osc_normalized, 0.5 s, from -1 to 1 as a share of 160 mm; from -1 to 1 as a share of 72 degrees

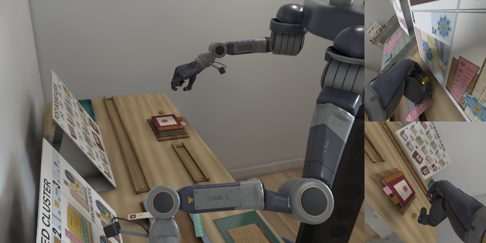R 436 -395 141, 33 -17 -93, 83 53 20, 20, tips 16 23 106, 17 72 107, 6 44 74, -10 40 66, -21 39 59. L 517 502 -4, 1 0 -100, 10 -99 0, 7, tips 18 -30 106, 18 -62 108, 6 -43 68, -10 -40 60, -21 -39 55. Base. Camera 521 903 639, -7 -89 -44, -100 6 4

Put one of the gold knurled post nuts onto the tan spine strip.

[0.000, 0.000, 0.000, 0.000, 0.000, 0.000, 0.60, 0.000, 0.000, 0.000, 0.000, 0.000, 0.000, 0.000, 0.000, 0.000, 0.000, 0.000, 0.000, 0.000, 0.000, 0.000, -0.001, 0.000, 0.047, 0.000, 0.000, 0.000, 1.00, -0.006, 0.004, 0.003, 0.000, 0.000, 0.000, 0.000, -0.007, -0.023, 0.001, -0.005, -0.012, -0.007, -0.007, -0.018, 0.000, 0.000, 0.000]
